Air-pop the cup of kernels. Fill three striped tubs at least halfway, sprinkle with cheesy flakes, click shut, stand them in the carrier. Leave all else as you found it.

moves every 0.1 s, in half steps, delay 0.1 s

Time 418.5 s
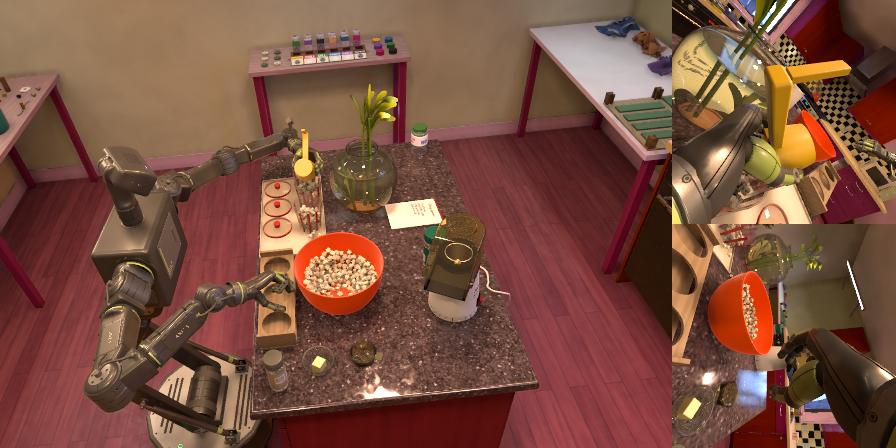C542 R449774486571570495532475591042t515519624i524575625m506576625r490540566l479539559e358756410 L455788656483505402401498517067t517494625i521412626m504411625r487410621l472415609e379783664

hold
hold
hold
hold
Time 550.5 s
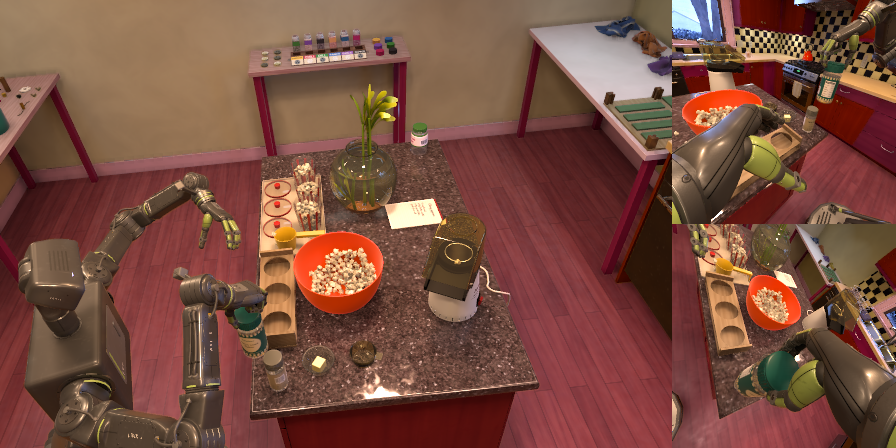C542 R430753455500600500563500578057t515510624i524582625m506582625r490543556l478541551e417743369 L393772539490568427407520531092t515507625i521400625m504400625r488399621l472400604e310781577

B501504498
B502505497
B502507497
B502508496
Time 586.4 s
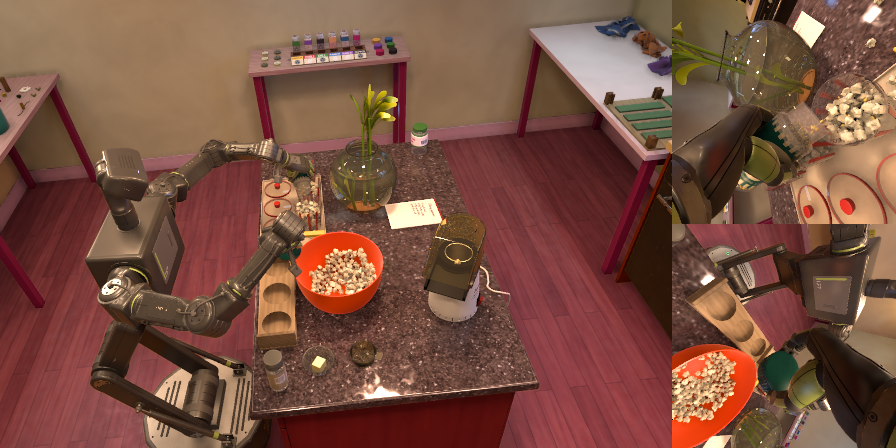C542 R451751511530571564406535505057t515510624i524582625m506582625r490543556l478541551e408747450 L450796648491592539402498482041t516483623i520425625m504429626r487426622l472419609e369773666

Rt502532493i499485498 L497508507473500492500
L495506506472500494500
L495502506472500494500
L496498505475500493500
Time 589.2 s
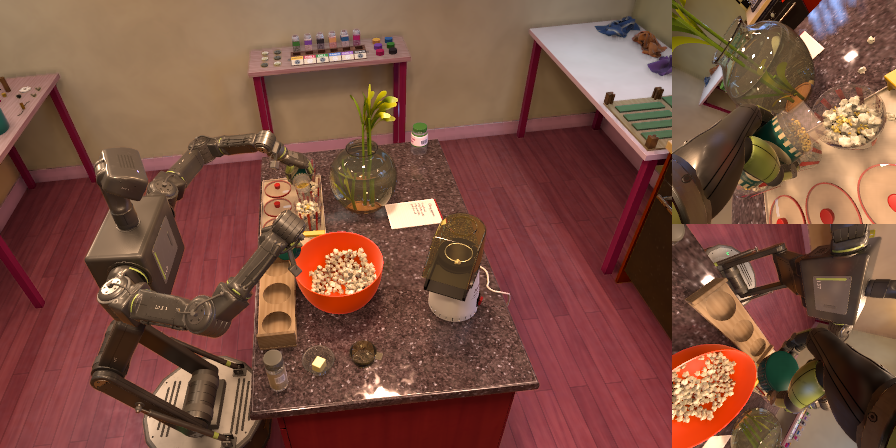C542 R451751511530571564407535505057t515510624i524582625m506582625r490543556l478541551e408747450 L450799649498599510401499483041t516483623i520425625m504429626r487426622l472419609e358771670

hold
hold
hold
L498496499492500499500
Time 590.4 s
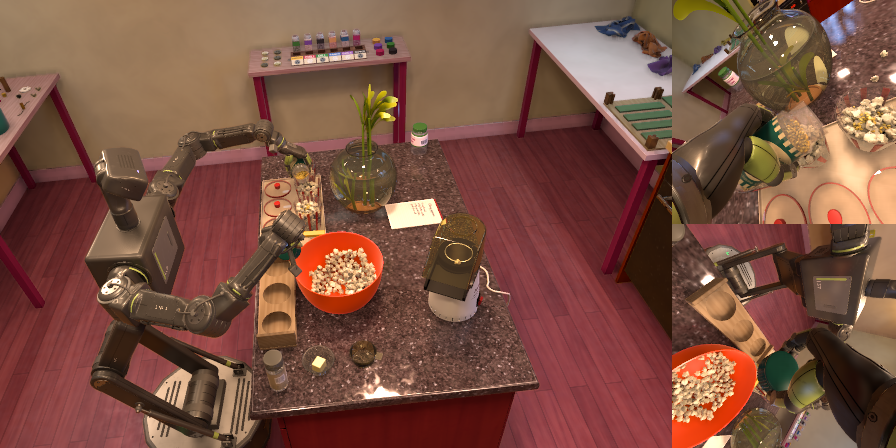C542 R451751511530571564407535505057t515510624i524582625m506582625r490543556l478541551e408747450 L448799664502600491402500478041t516483623i520425625m504429626r487426622l472419609e349766672

L488496580505492502500
L492496551515496505500
L496496518523498506500
L498496499524498509500
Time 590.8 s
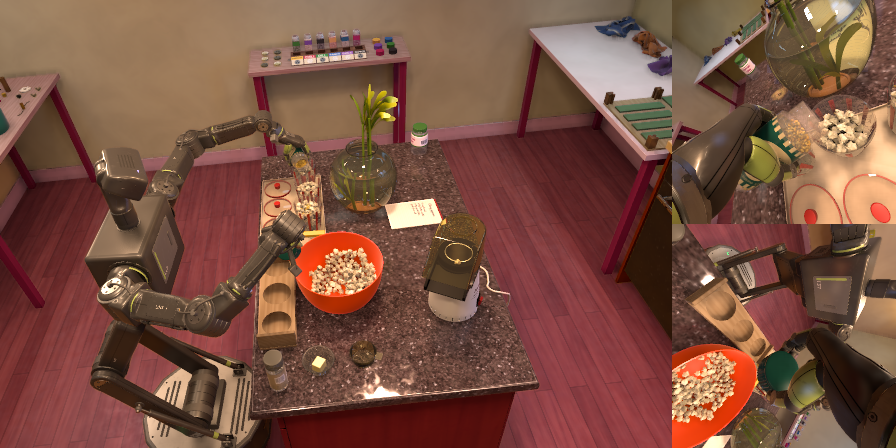C542 R451751511530571564407535505057t515510624i524582625m506582625r490543556l478541551e408747450 L446799681501600496404500473041t516483623i520425625m504429626r487426622l472419609e347766672

L498496495521498507500
L500496491523500508500
L500496491526500510500
L501490489531500510500
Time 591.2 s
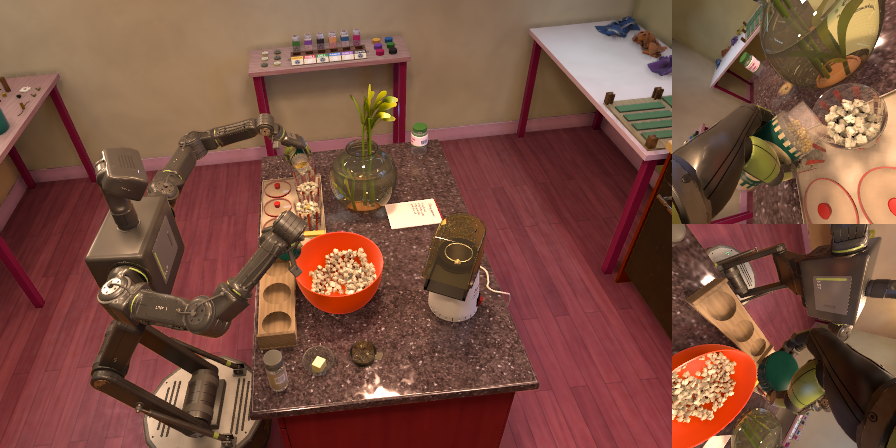C542 R451751510530571564406535505057t515510624i524582625m506582625r490543556l478541551e408747450 L446799682495599513404499472041t516483623i520425625m504429626r487426622l472419609e350767671

L501484489531500510500
L501482487530500511500
L501482487528500511500
L501488489517502506500
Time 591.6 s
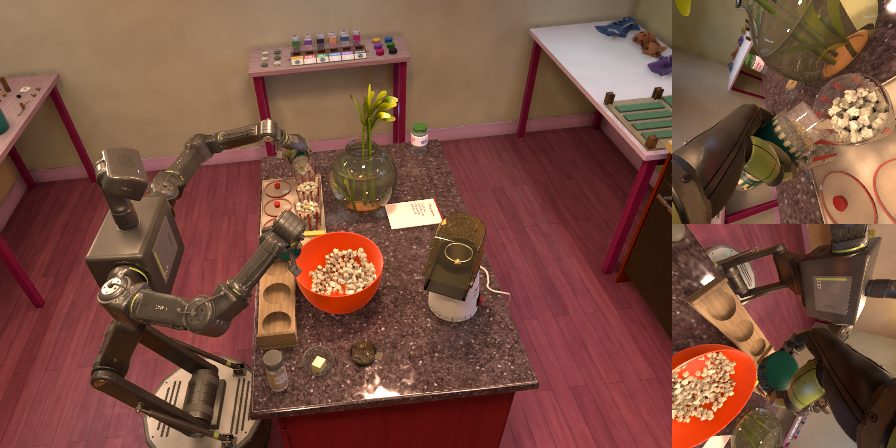C542 R451751511530571564406535505057t515510624i524582625m506582625r490543556l478541551e408747450 L446796681488593535404498471041t516483623i520425625m504429626r487426622l472419609e356770670

L497494497504500502500
L494504504488500497500
L492510507476500491500
L494510508470500489500
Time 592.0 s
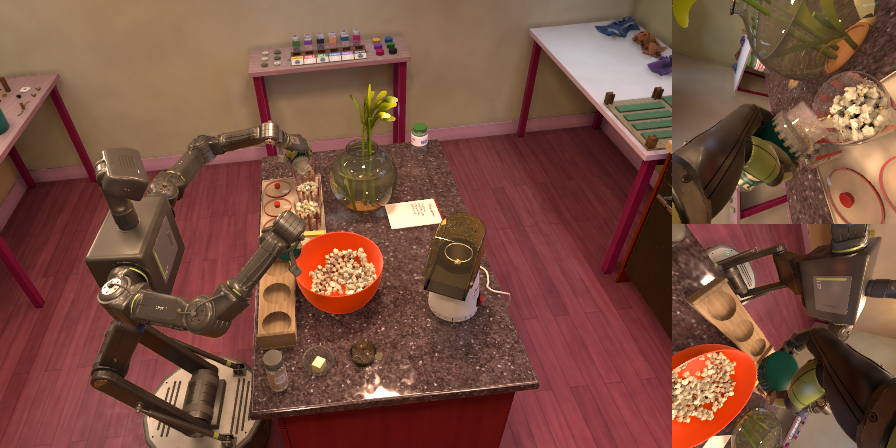C542 R451751511530571564406535505057t515510624i524582625m506582625r490543556l478541551e408747450 L447796680487591538404498472041t516483623i520425625m504429626r487426622l472419609e357770670

L495508506470500489500
L496504505472500489500
L496498505474500490500
L497496503484500493500
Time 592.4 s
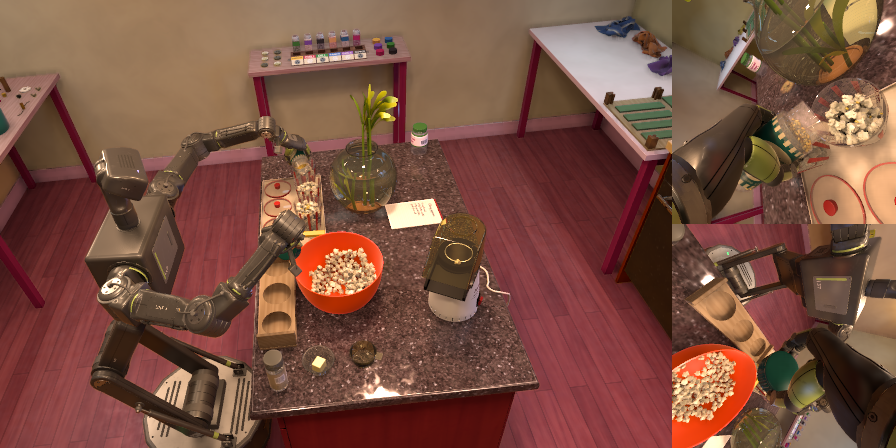C542 R451751511530571564407535505057t515510624i524582625m506582625r490543556l478541551e408747450 L446799682494598517404499472041t516483623i520425625m504429626r487426622l472419609e351768671

hold
hold
L497496497500500500500
hold
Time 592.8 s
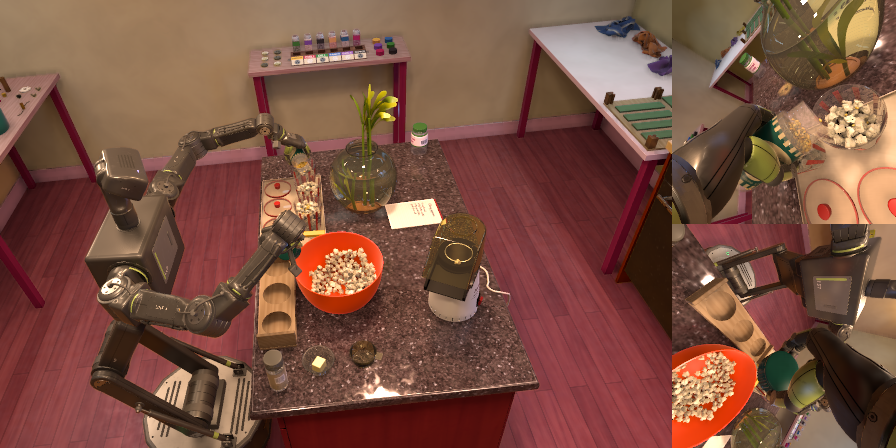C542 R451751511530571564407535505057t515510624i524582625m506582625r490543556l478541551e408747450 L446799682497599510404500472041t516483623i520425625m504429626r487426622l472419609e349767672

hold
hold
hold
hold
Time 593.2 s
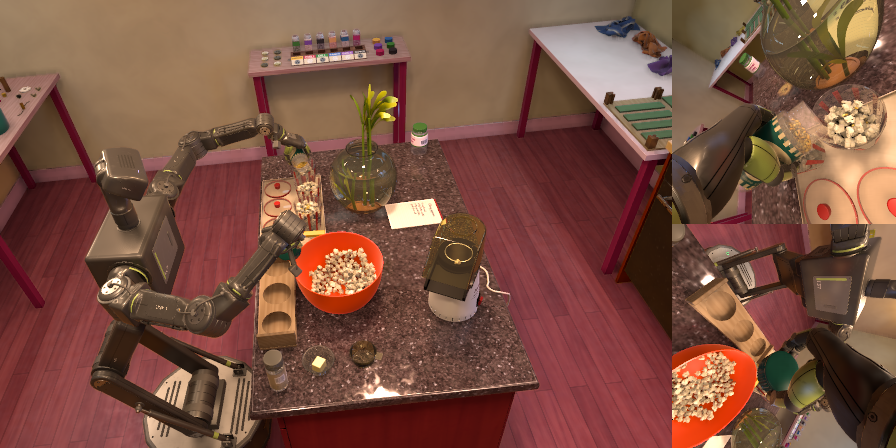C542 R451751511530571564406535505057t515510624i524582625m506582625r490543556l478541551e408747450 L446799682497600509404500472041t516483623i520425625m504429626r487426622l472419609e349767672

hold
hold
hold
hold
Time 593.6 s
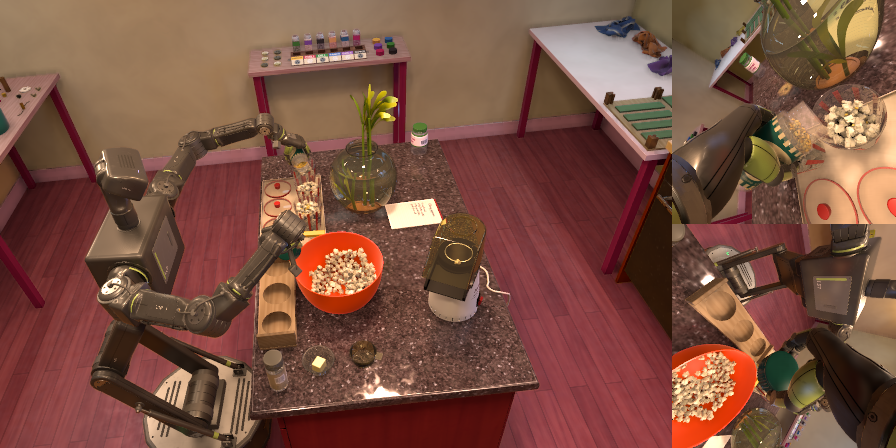C542 R451751511530571564407535505057t515510624i524582625m506582625r490543556l478541551e408747450 L446799682497600509404500472041t516483623i520425625m504429626r487426622l472419609e349767672

hold
L499498493513500506500
L501496489528502511500
L502488486534502511500
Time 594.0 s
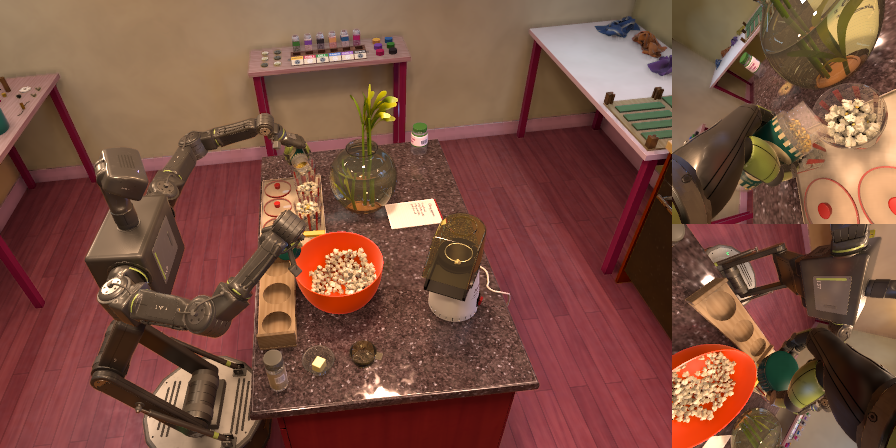C542 R451751511530571564407535505057t515510624i524582625m506582625r490543556l478541551e408747450 L446799682495599513404499472041t516483623i520425625m504429626r487426622l472419609e350767671

L502480486534500511500
L502478486534500511500
L501480487533500510500e535506492
L500488491521500507500
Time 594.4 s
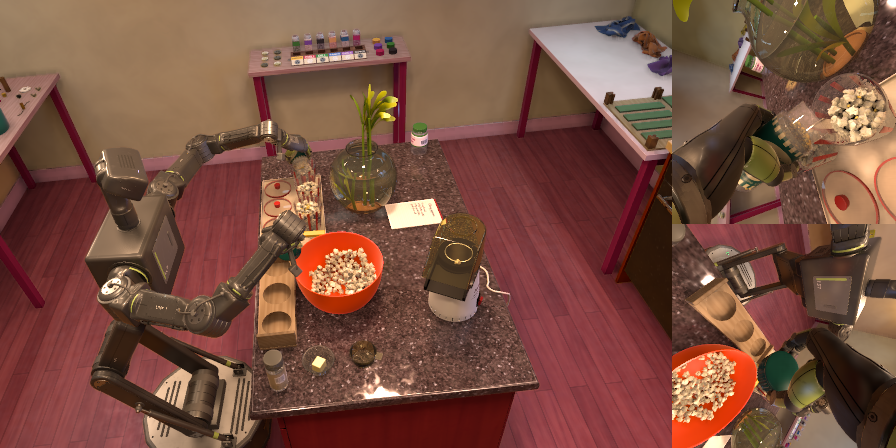C542 R451751511530571564406535505057t515510624i524582625m506582625r490543556l478541551e408747450 L447796680487592538404498473041t516483623i520425625m504429626r487426622l472419609e357770670

Rt501533493 L497494497505500502500
L495504502486500496500
L493510510471500491500
L492514512466500489500
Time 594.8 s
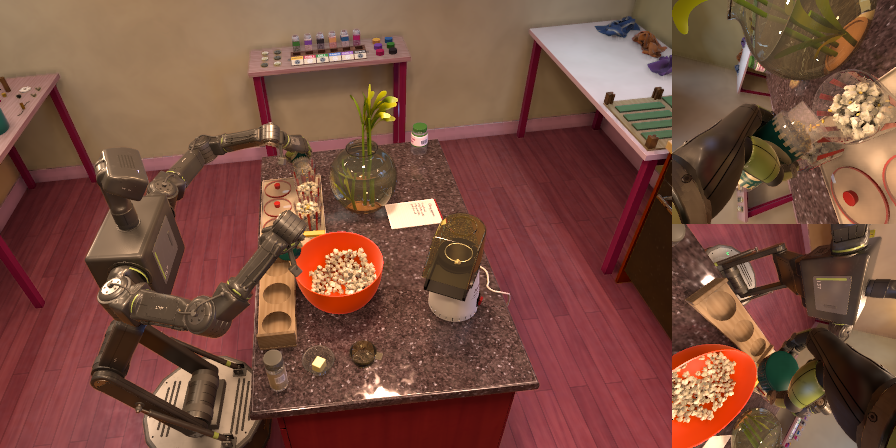C542 R451751511530571564406535505057t515510624i524582625m506582625r490543556l478541551e408747450 L447795680486589542404498472041t516483623i520425625m504429626r487426622l472419609e358770670

L493512510466500487500
L495506506466500487500
Rt503532494 L496500505468500488500
L497496503481500494500
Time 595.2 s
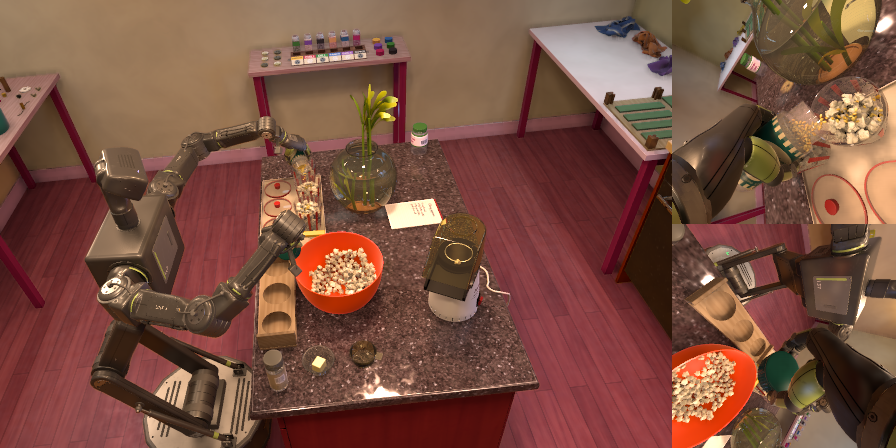C542 R451751511530571564407535505057t514510624i524582625m506582625r490543556l478541551e408747450 L446799682493598518404498473041t516483623i520425625m504429626r487426622l472419609e351768671

L497496501495500498500
hold
L497496497
hold
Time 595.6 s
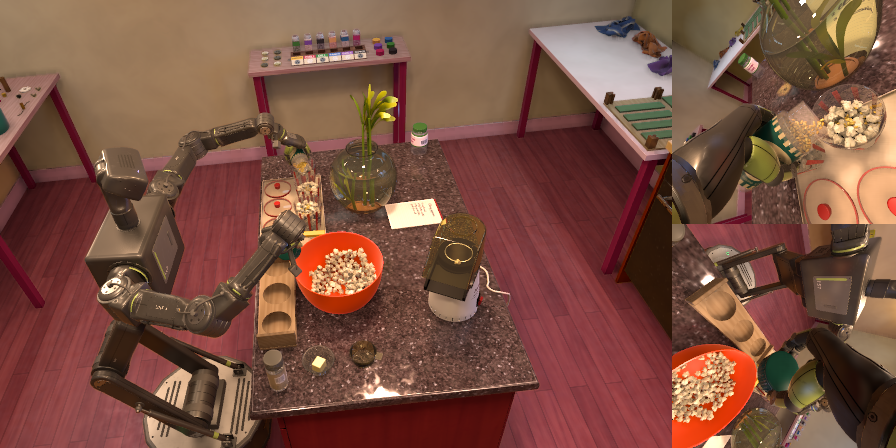C542 R451751511530571564406535505057t515510624i524582625m506582625r490543556l478541551e408747450 L446799682497600509404499473041t516483623i520425625m504429626r487426622l472419609e350767672

hold
hold
hold
hold
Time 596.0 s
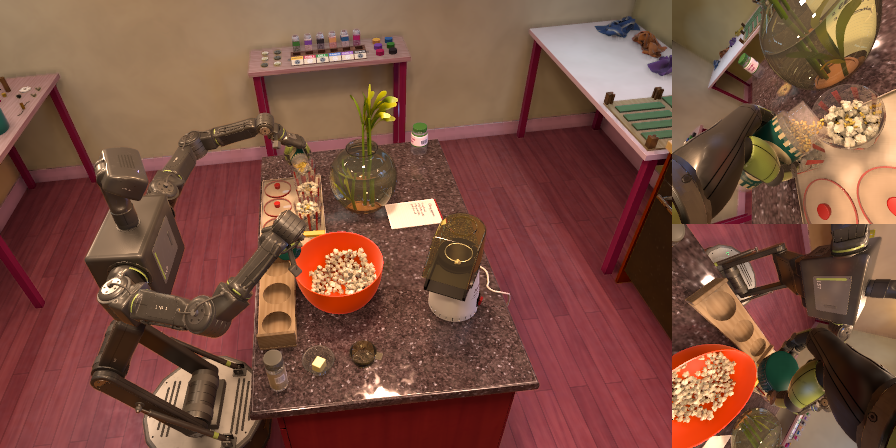C542 R451751511530571564406535505057t515510624i524582625m506582625r490543556l478541551e408747450 L446799682497600509404499473041t516483623i520425625m504429626r487426622l472419609e350767672

hold
L499496493515498505500
L501494489531498510500
L502488486536500512500
